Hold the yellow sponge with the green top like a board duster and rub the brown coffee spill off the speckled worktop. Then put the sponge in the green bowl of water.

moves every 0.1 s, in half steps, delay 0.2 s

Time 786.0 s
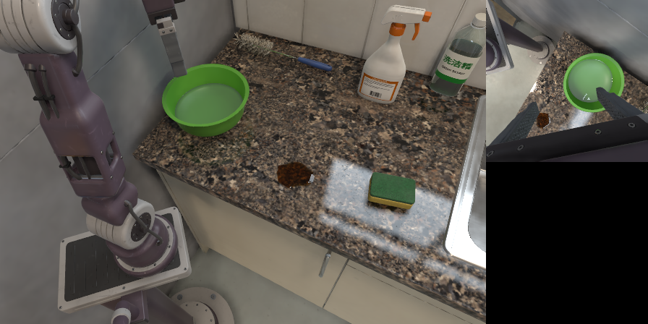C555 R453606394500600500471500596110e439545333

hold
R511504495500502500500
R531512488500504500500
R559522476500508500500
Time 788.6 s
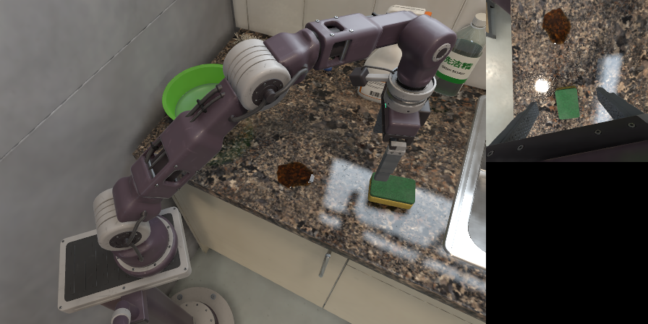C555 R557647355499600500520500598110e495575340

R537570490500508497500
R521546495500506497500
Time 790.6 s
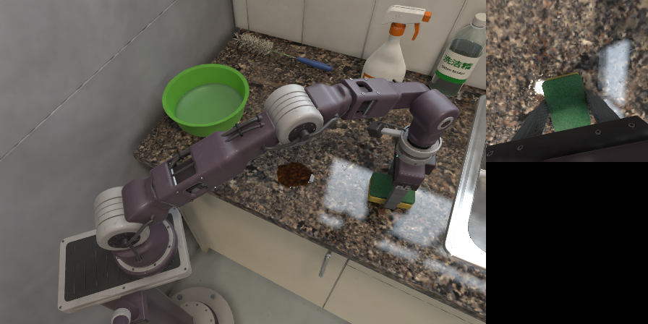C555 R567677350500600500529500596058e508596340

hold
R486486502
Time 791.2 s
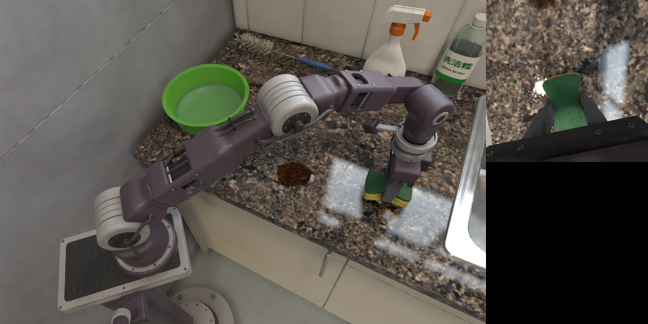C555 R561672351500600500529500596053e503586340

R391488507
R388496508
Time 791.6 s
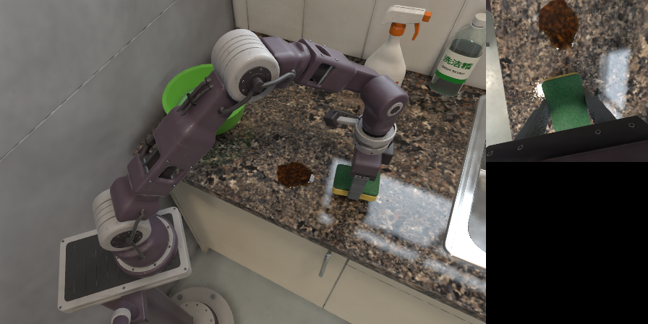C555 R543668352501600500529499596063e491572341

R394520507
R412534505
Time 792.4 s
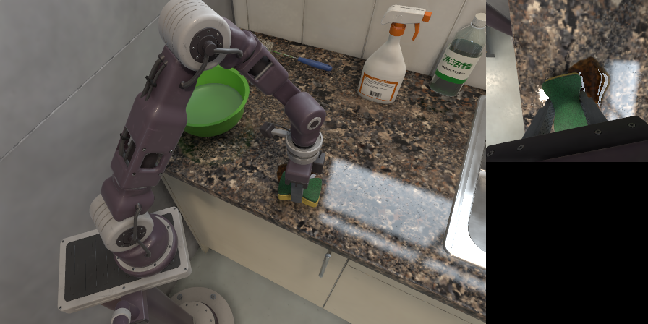C555 R515677354500600500529500596047e477562346

hold
R505504521
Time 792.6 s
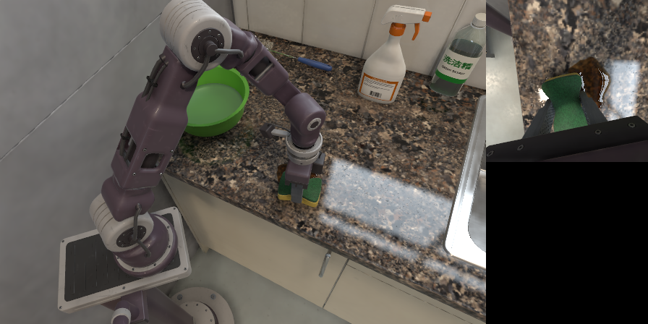C555 R515678354500600500529500596047e477562346

R512504545
R519504576
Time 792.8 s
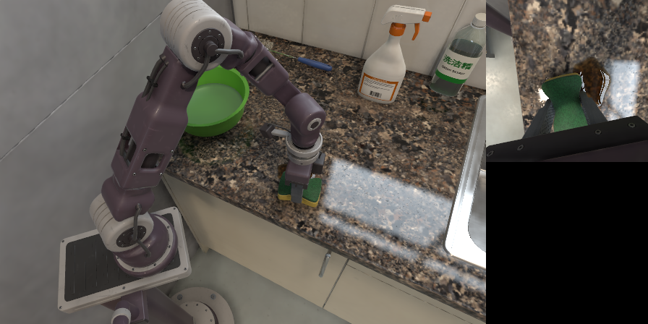C555 R515678354500600500529500596047e477562346

R521504594
R514504589
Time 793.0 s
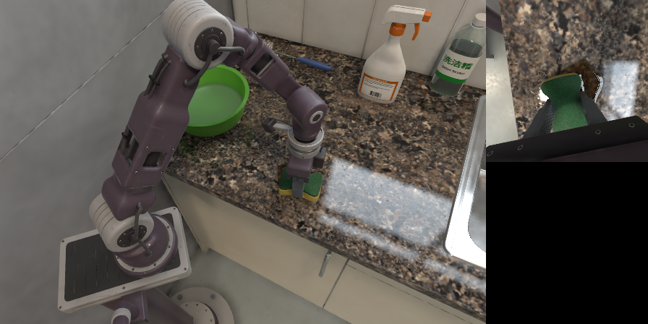C555 R517678361499600500529500596047e477564350

R505504568
R491502523
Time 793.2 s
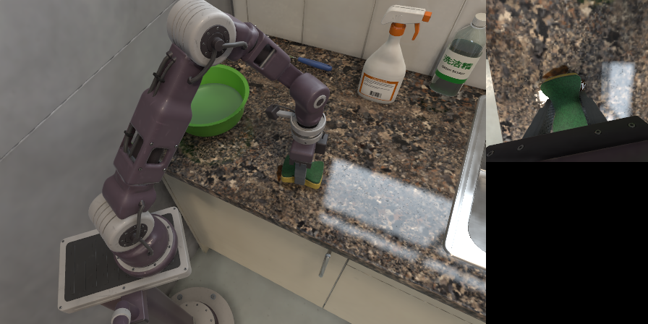C555 R518678370499600499529501596047e477567355

R477502481
R463502439
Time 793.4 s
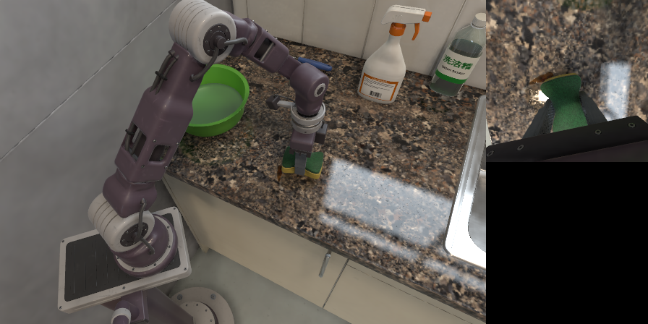C555 R518678374499600499529501596047e477568356

R455504416
R455504418
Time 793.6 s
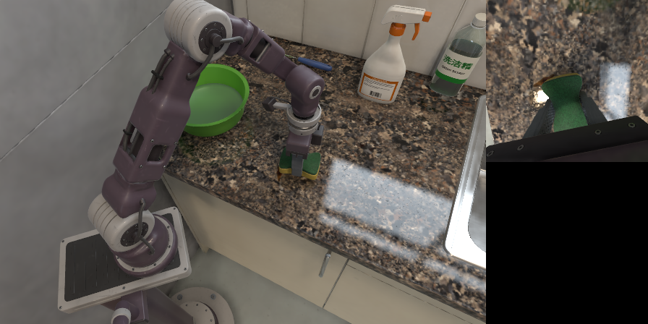C555 R515678369500600500529500596046e475565354

R465502443
R479502488
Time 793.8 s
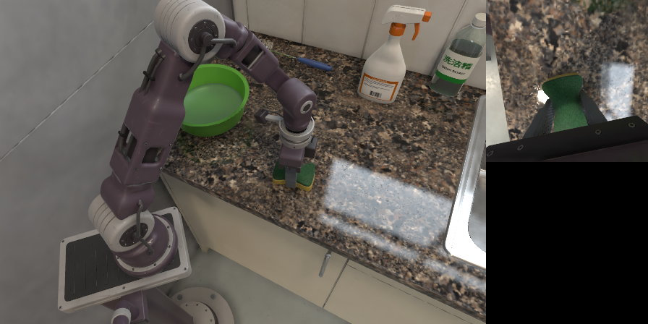C555 R511678362500600501529499596047e474563351

R492504531
R507504572
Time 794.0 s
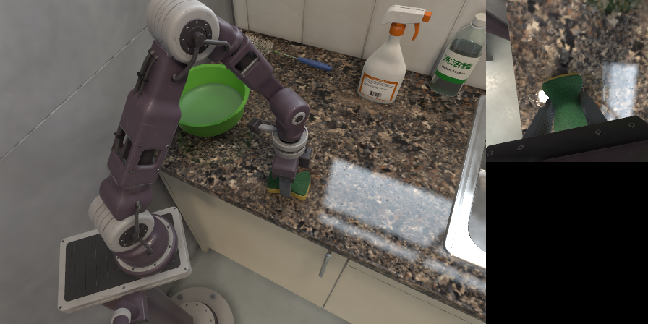C555 R508678357500600501529499596046e473561348

R516502593
R521502587
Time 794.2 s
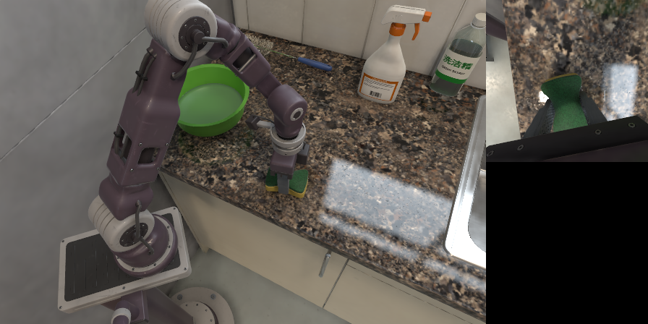C555 R508678362500600500529500596047e472561350

R517500569
R502480546
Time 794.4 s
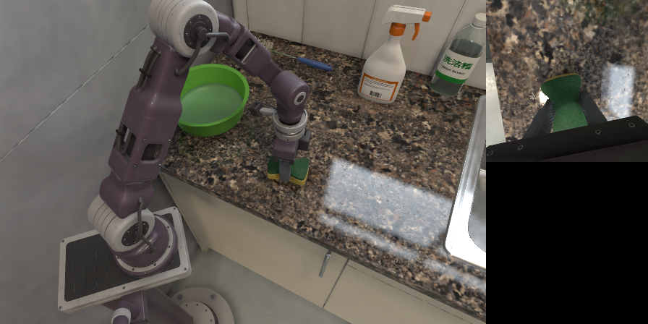C555 R509678371499600500529501596046e472564355

R483456534
R467426533
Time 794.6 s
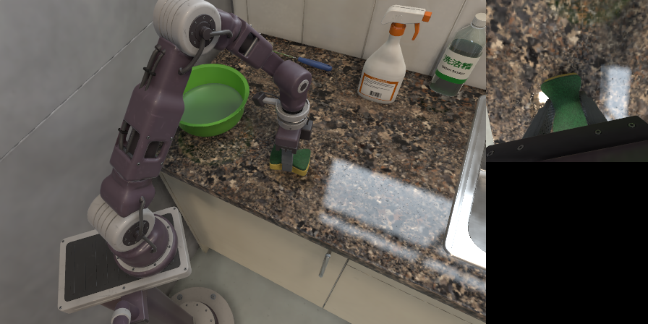C555 R511677377499600499529501596046e472566358

R457410536
R451406541
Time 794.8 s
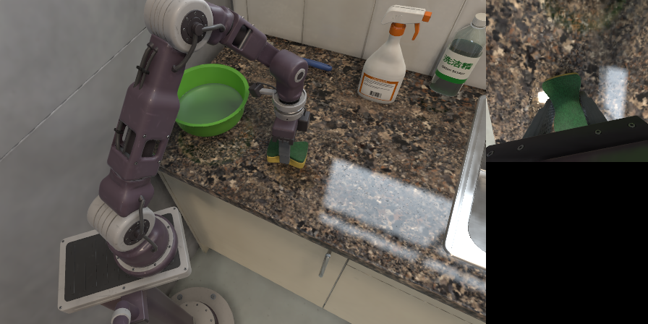C555 R508672380500600500529500596046e469564358

R444410543
R435424552
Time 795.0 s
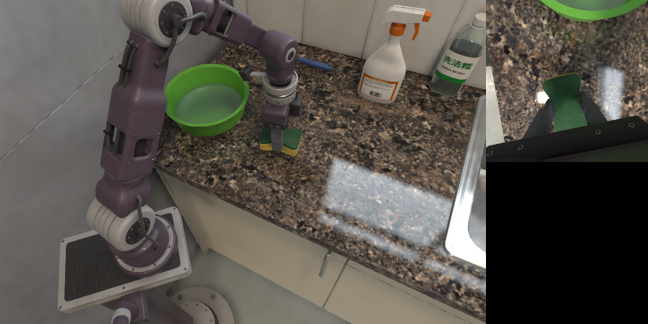C555 R504662383500600500529500596046e463560356

R425440559
R418464566
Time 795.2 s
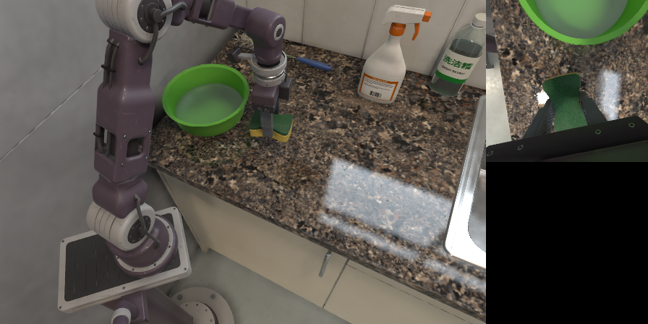C555 R496652389500600500529500596046e455555353

R411480572e469498512
R410494570e483504513
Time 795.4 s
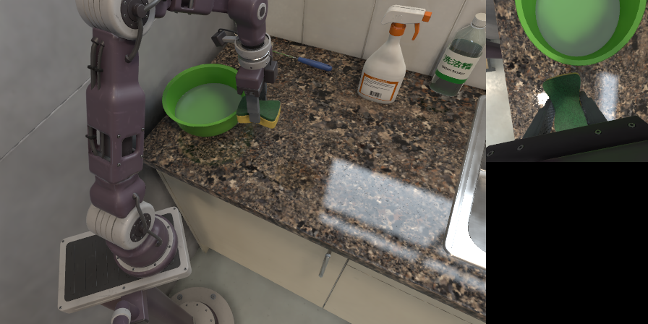C555 R490648394500600500529500596046e453555353

R410500570e494506515
R410508570e499512522
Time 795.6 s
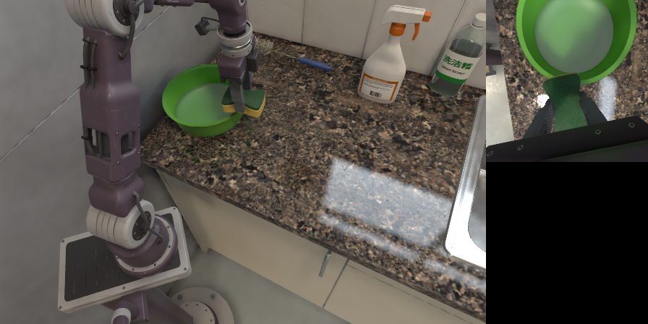C555 R479647403500600500529500596046e448555355

R410514570e502518528
R425520559e502520531
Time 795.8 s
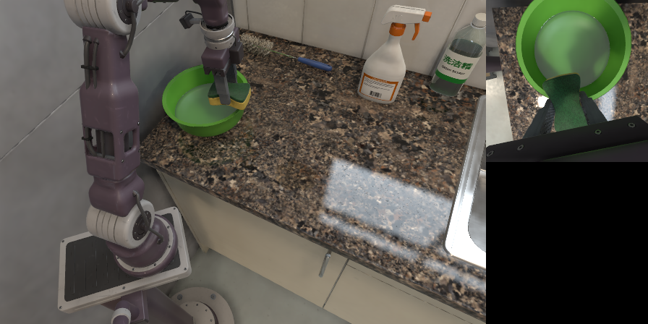C555 R472647408500600500529500596046e448555356

R442524547e502518528
R467518525e503512517
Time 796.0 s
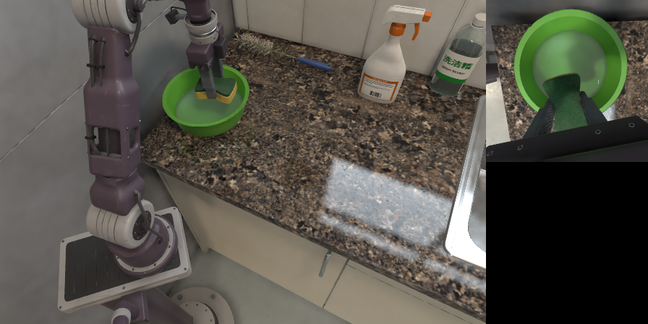C555 R463649415500600499529501596046e448557359

hold
R499500502
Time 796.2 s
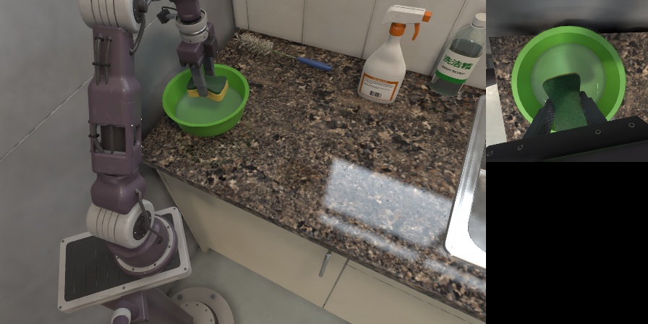C555 R458651419500600500529500596046e448559362

hold
hold
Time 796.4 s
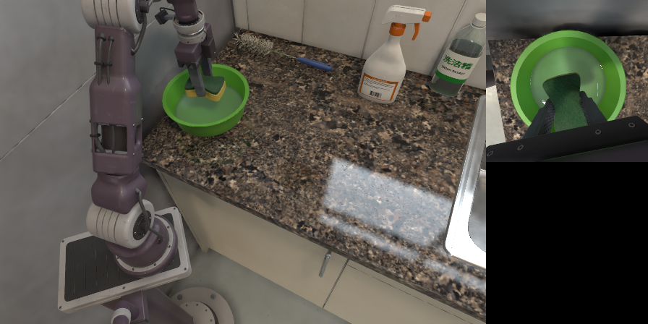C555 R457651419500600500529500596046e448559363

R500528500
R500560500e512516518
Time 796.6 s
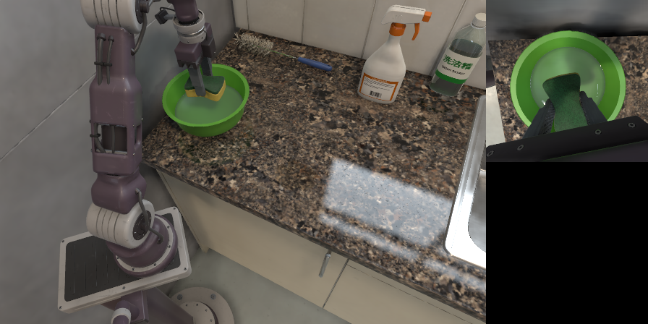C555 R457651419500600500529500596046e448559363

R500582500e520526527
R500586500500500500540e518528530
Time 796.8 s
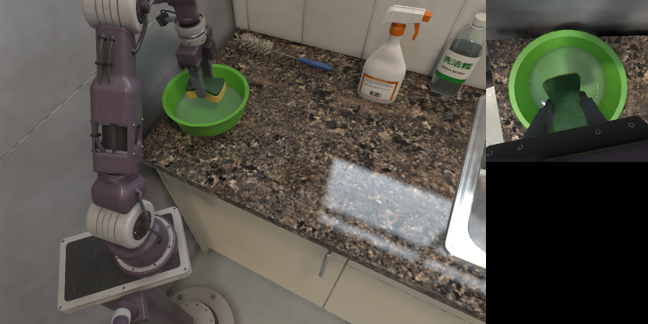C555 R457655419500600500529500596046e448560363

R500574500500500500540
R501554498501500498540
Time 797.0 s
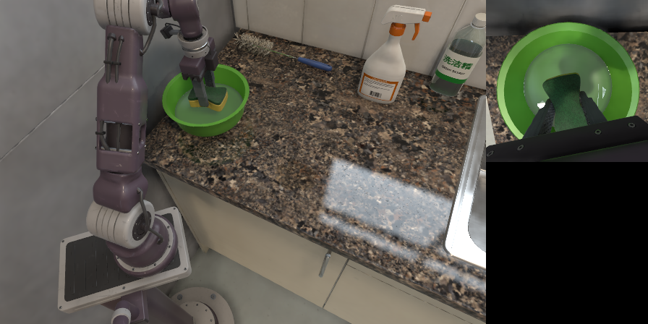C555 R457663419499600500529500596046e450562366

R500528500501500498540
R500508500500500500522
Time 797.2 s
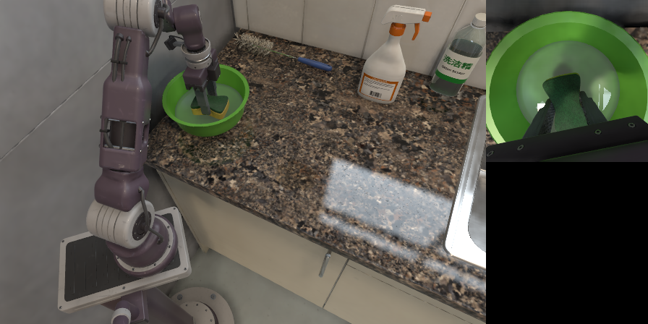C555 R458671419500600500529500596057e451565369

R500500500
hold
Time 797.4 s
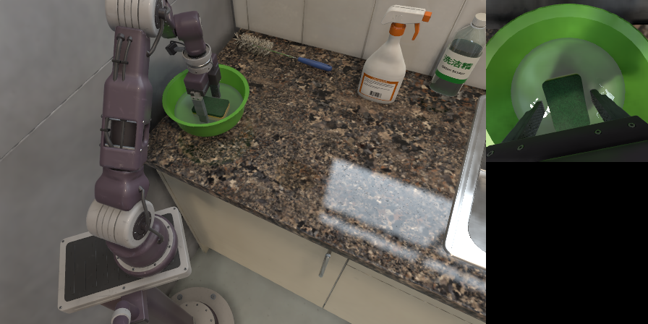C555 R457673419500600500529500596090e451567371

hold
hold
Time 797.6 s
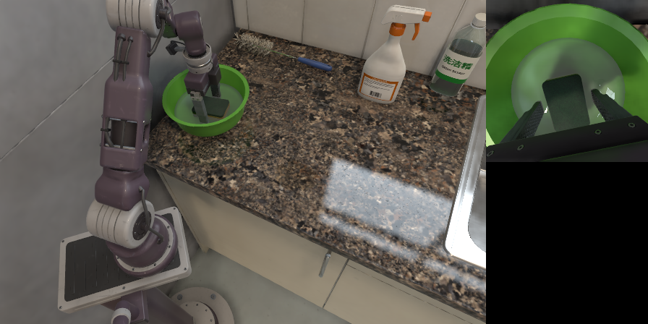C555 R458673419500600500529500596090e451567371

hold
hold
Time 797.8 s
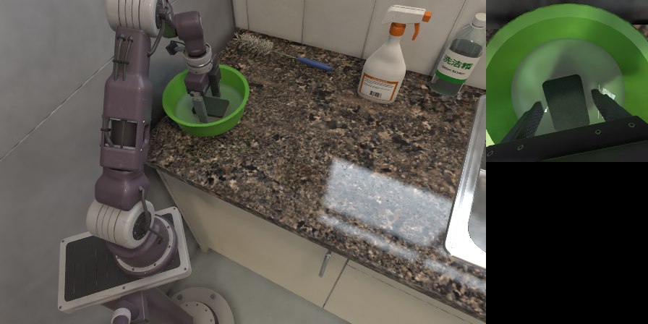C555 R458673419500600500529500596090e451567371

R500474500
R500444500
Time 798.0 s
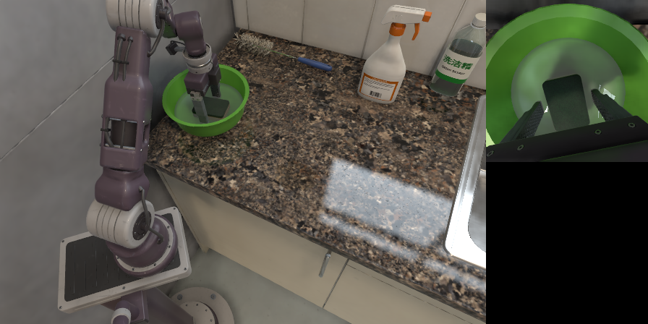C555 R458673419500600500529500596090e451567371

R500414500
R500398500
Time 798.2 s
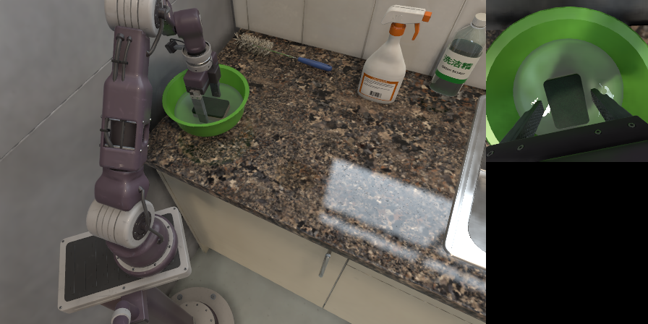C555 R458668419500600500529500596090e451565369

R500390500
R500390500500500500500
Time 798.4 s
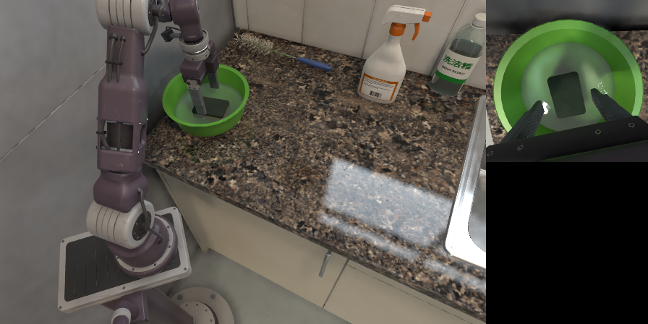C555 R457661419500600500529500596090e450563367

R500400500
R500416500
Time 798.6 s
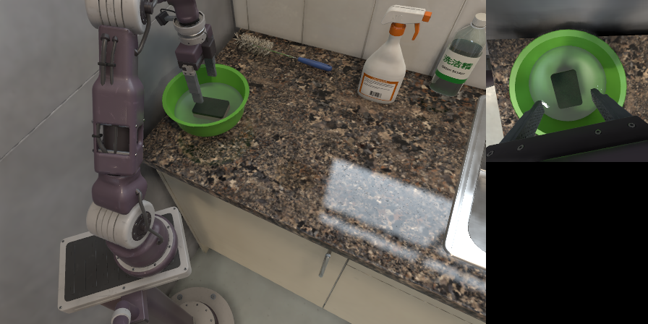C555 R458649419500600500529500596090e449560363

R500452500
R500482500
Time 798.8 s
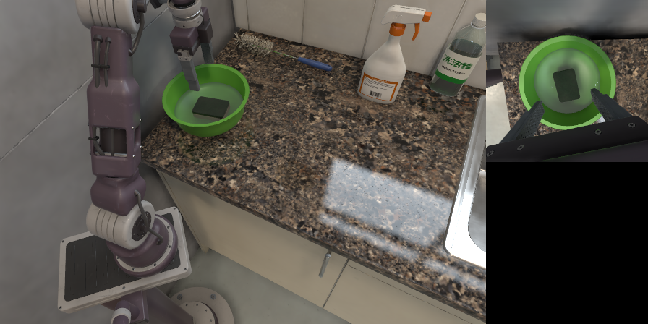C555 R458638419500600501529499596090e448557359

hold
hold
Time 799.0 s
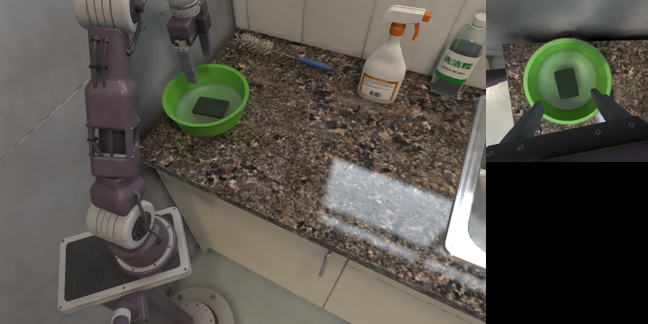C555 R458635419500600500529500596090e448556358

hold
hold
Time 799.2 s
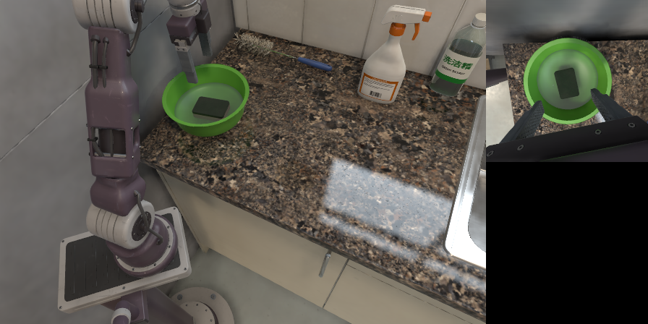C555 R458635419500600500529500596090e448557358

hold
hold
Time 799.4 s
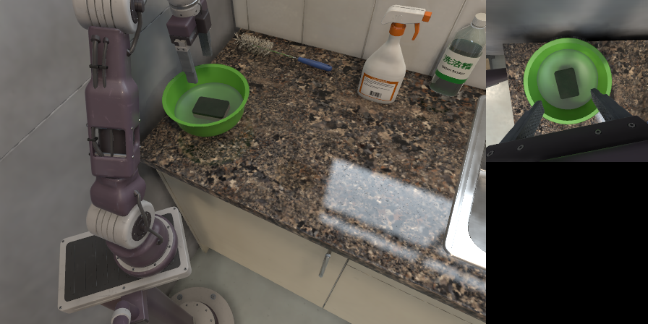C555 R458635419500600500529500596090e448557358

hold
hold
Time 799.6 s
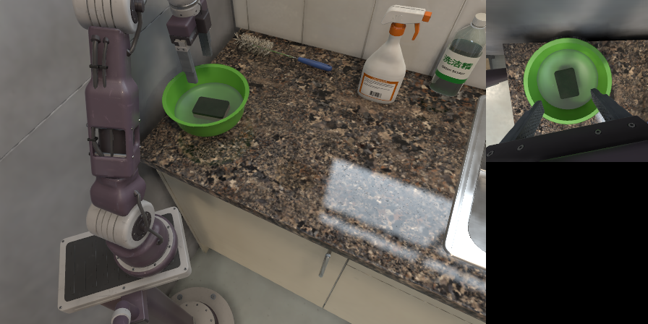C555 R458635419500600500529500596090e448557358

hold
hold
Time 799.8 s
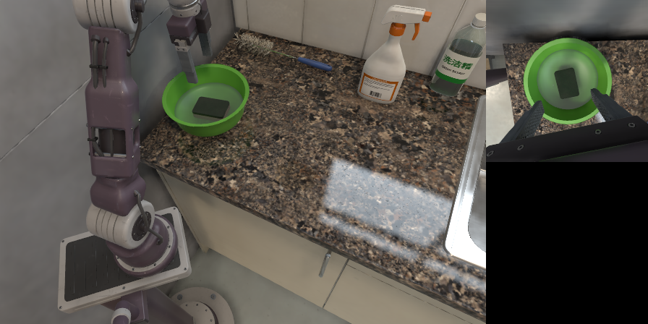C555 R458635419500600500529500596090e448557358

hold
hold
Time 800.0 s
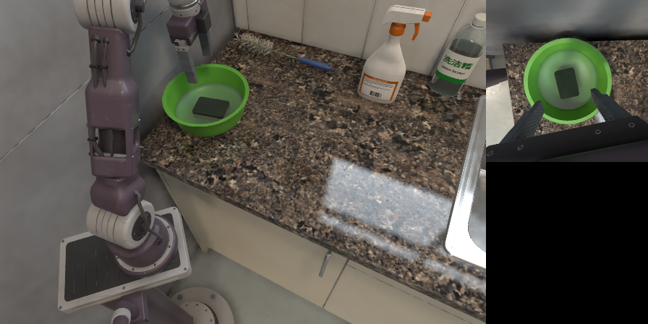C555 R458635419500600500529500596090e448557358

hold
hold
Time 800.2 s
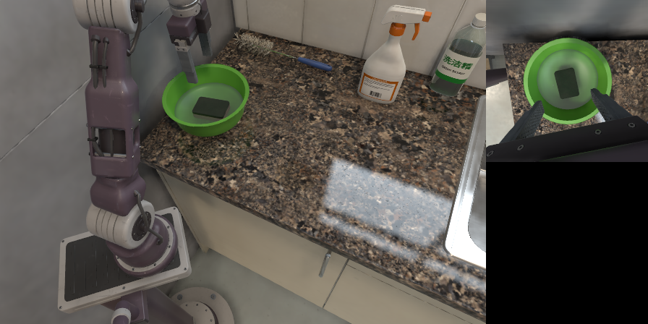C555 R458635419500600500529500596090e448557358

hold
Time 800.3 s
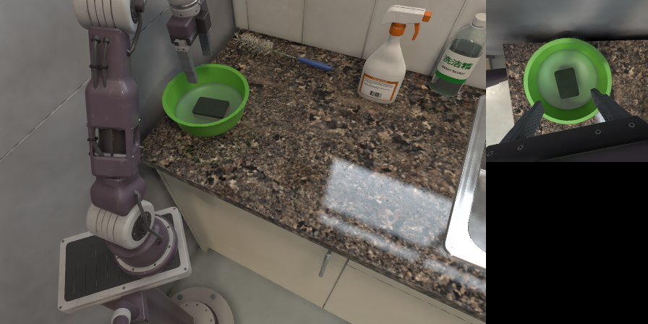C555 R458635419500600500529500596090e448557358

hold
hold
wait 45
done
